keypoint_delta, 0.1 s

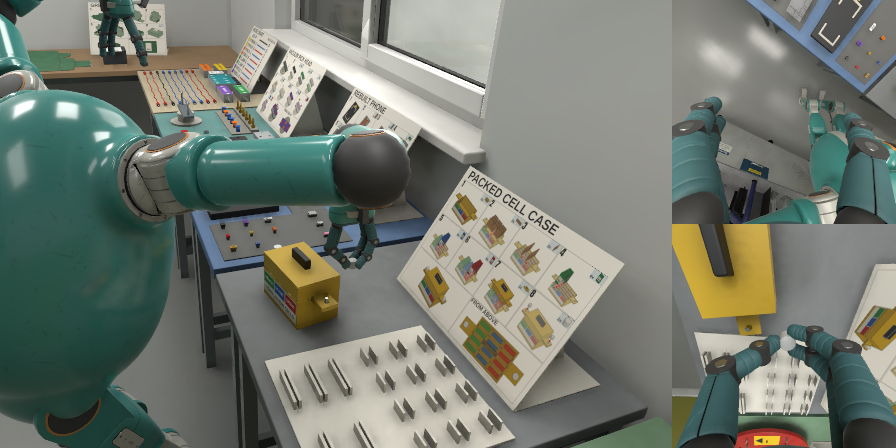R 55 557 916, 4 100 2, 86 -5 51, 5, tips 0 -11 143, 12 12 145, -12 11 145. L -495 291 1382, 1 100 0, 79 -1 -61, 126, tips 0 75 145, 12 -74 147, -12 -74 147. Base. Camera 696, 2 46 89, 100 -5 0

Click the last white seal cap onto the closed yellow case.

R477514464503500503495500498t500524486i500479490m500480490 L500500500500500500500499500 B500500500
